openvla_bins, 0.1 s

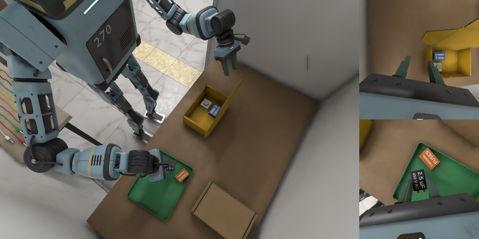R -54 202 799, 38 30 88, 20 90 -39, 33. L 228 -222 851, 31 72 63, -74 60 -32, 45. Base. Camera 876, -4 -39 -92

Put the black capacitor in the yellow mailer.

136 115 123 126 136 136 73 128 128 128 128 128 128 104 128 128 128
